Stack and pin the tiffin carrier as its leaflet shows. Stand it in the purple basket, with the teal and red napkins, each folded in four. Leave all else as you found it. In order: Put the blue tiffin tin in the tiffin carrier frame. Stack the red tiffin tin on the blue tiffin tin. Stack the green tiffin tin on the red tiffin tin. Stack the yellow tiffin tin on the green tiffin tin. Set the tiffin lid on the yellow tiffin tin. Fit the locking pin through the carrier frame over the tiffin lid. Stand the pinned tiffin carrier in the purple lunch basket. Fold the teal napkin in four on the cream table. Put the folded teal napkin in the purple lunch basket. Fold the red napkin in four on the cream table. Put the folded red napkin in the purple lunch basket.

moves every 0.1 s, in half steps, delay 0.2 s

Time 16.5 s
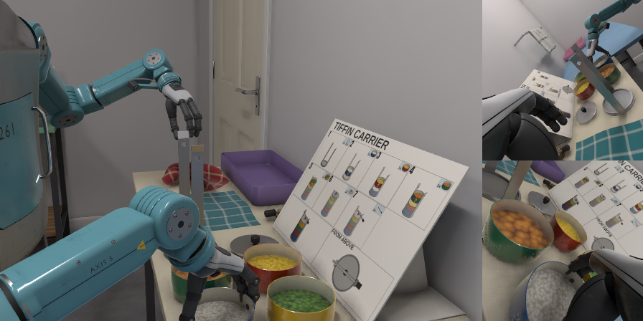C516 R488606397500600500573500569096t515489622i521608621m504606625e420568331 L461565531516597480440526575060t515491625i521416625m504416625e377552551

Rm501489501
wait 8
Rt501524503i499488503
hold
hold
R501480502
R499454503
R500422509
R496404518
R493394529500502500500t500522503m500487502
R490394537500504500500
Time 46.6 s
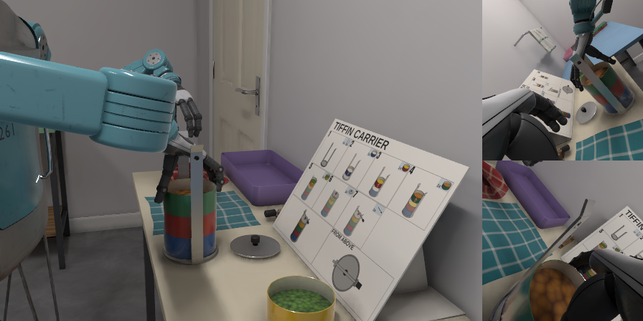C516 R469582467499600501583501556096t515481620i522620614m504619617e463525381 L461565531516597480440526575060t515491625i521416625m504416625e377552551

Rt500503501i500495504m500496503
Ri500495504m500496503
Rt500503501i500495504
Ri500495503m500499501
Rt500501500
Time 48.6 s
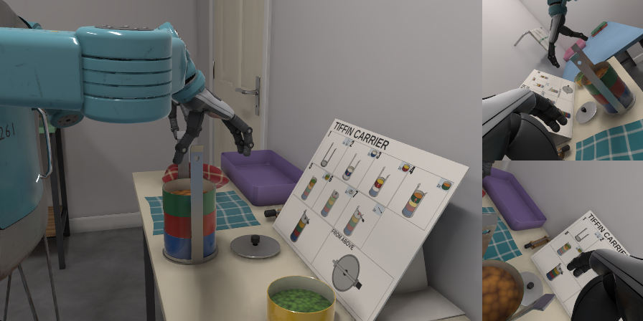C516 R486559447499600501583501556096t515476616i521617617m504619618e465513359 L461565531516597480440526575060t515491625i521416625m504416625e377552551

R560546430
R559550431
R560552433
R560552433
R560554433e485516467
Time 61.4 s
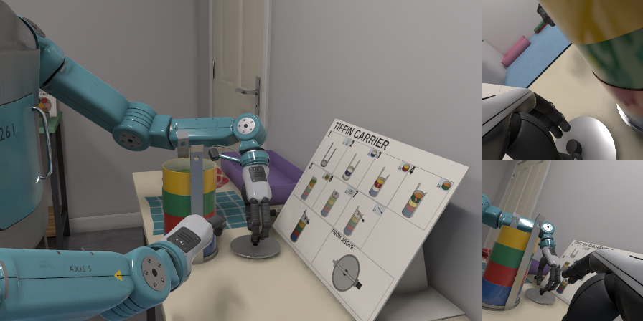C516 R476588412499570572558442557096t515489623i521603625m504604626e428539310 L504607472500600500475500597033t515477624i521429625m504428625e433558514

L500506500t500502500
hold
Lt500499500i500502500m500502500
Li500504500m500504500
Lt500496500i500504500m500504500
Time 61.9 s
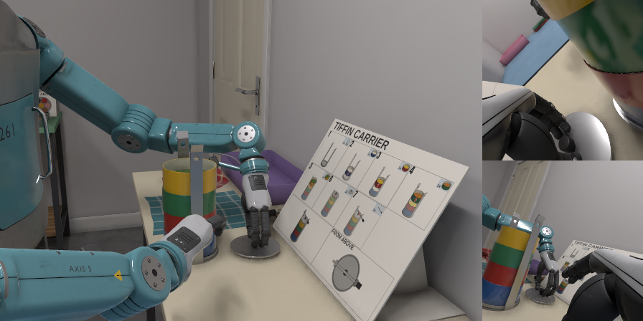C516 R476588412499570572558442557096t515489623i521603625m504604626e428539310 L504609472500600500475500597031t515476624i521430625m504430625e433558513

Lt500497500i500504500m500504500
Lt500497500i500504500m500504500
Lt500497500i500504500m500504500
Lt500497500i500505500m500504500
Lt500497500i500505500m500504500
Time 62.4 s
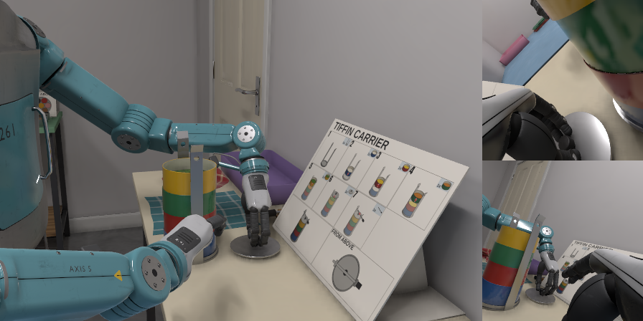C516 R476588412499570572558442557096t515489623i521603625m504604626e428539310 L504609472500600500475500597019t516470624i521437625m504436625e433558513

Lt500497500i500505500m500504500
Lt500501500i500501500m499500500
Lt500494498i500504498m500501499
Lt501486495i499508496m500503498
Lt502481494i499512496m500506498
L500500500
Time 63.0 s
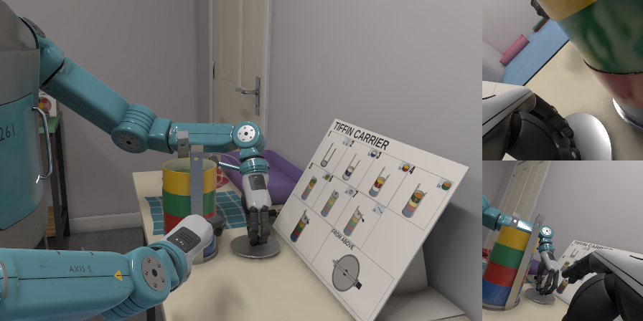C516 R476588412499570572558442557096t515489623i521603625m504604626e428539310 L504609472500600500475500597015t516469624i521441625m504439625e433558513

hold
Li500511496
Lm501506497
L500498500
L500478500
L500454500
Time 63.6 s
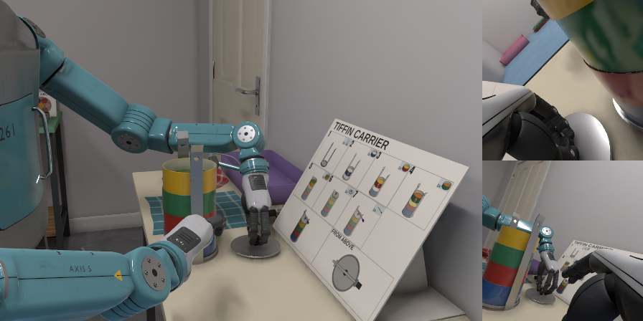C516 R476588412499570572558442557096t515489623i521603625m504604626e428539310 L504609472500600500475500597011t516467624i522443625m504440625e433558513

L501426502
L500406500
L502394499
L500390500
L500390500
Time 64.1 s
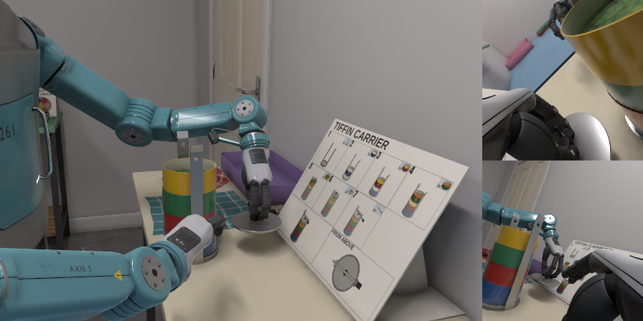C516 R476588412499570572558442557096t515489623i521603625m504604626e428539310 L504592472500600500475500597010t516467624i522443625m504440625e435555516

L500390500
L500390500
L496392500500498500500
L480396497500490500500
L462404493500482500500
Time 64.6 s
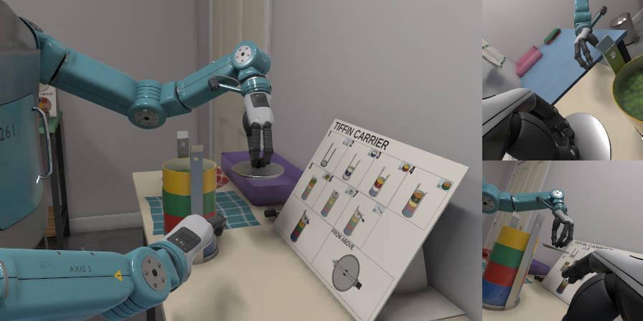C516 R476588412499570572558442557096t515489623i521603625m504604626e428539310 L504562472500600500475500597010t516467624i522443625m504440625e441545519

L442430492500472500500
L429458490498466501500
L424480488498464501500e468512542
L421492487499464503500e467506544
L421498487499464503500
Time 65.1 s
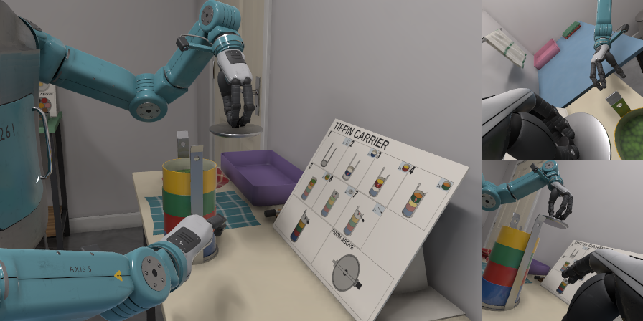C516 R476588412499570572558442557096t515489623i521603625m504604626e428539310 L489543470501600500451500587010t516467624i522443625m504440625e438542526

L426500489498464501500e473504530
L441500490498470501500e480490531
L456502494499480503500e488490520
L478502496501490502500e495496507
hold
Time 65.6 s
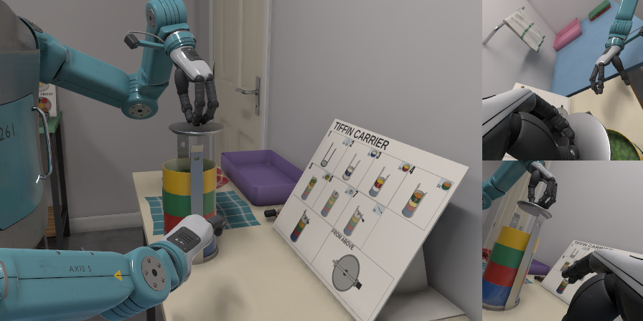C516 R476588412499570572558442557096t515489623i521603625m504604626e428539310 L472543467501600500429501570010t516467624i522443625m504440625e432542534

hold
L500500500498500501500
hold
L498502501
L496520502499500498500
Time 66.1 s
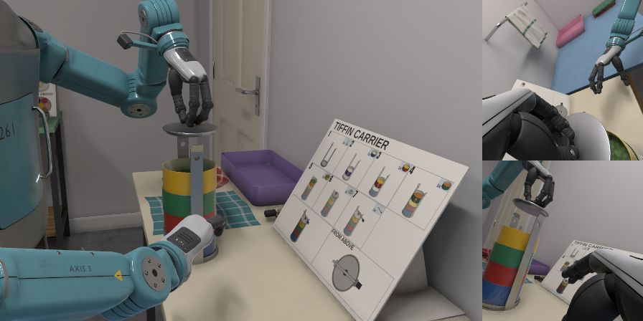C516 R476588412499570572558442557096t515489623i521603625m504604626e428538310 L470543467500600500427500568010t516467624i522443625m504440625e432541535

L496542502498500496500
L496560502
L498566501
L500558500
L502544499
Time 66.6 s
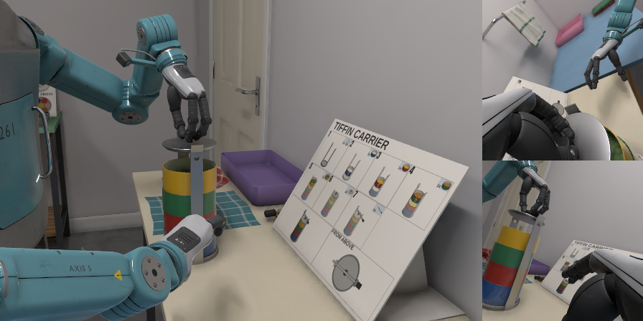C516 R476588412499570572558442557096t515489623i521603625m504604626e428538310 L470553467501600499427502568010t516466624i522443625m504440625e426546537

L500532500
L500522500
L500512500
hold
hold
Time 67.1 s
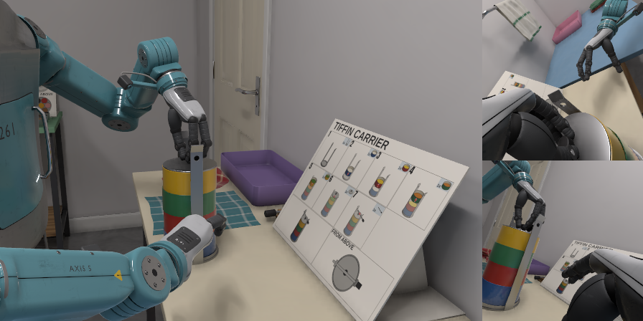C516 R476588412499570572558442557096t515489623i521603625m504604626e428538310 L470562467502600498427502568010t516467624i522443625m504440625e420551538

Lt502487496i499507497m500505498
Lt501496499i499503499m500502499
Lt500501500i500499500m500499500
Lt500501500i500499500m500499500
Lt500501500i500498500m500498500
Lt500502500i500498500m500497500
Lt500506500i500492500m500494500
Lt499509500i500489500m500494500
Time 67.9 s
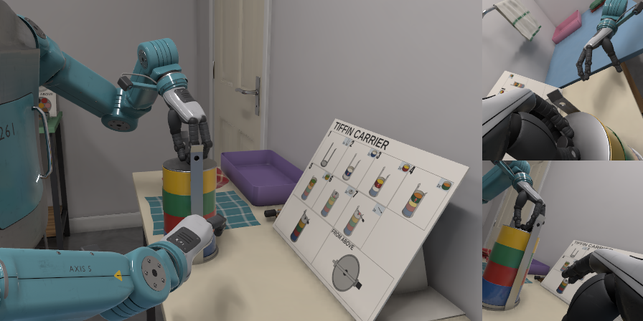C516 R476588412499570572558442557096t515489623i521603625m504604626e428538310 L470563467502600499427502568015t516469624i522441625m504437625e420552538

Lt499509500i499492500
Lt499508500
hold
Lt500503501
Lt500499501
